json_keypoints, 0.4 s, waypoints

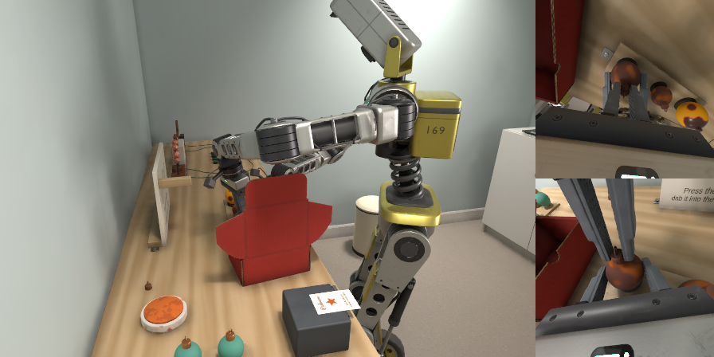R 458 175 49, 41 75 -53, 88 -48 0, 58. L 461 180 96, -14 -15 -98, 75 -66 -1, 16. Base. Camera 98 1122 585, 26 -89 -36, -96 -28 -1
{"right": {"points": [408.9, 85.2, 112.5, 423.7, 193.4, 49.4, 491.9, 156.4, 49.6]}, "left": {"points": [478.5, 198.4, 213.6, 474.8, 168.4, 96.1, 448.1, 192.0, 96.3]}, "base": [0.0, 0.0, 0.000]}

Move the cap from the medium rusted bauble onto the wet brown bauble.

{"right": {"points": [408.9, 84.8, 111.5, 428.0, 190.4, 48.1, 487.5, 158.0, 48.2]}, "left": {"points": [478.8, 197.6, 234.5, 469.4, 172.5, 117.1, 454.4, 185.8, 117.2]}, "base": [-0.2, 0.0, 0.000]}
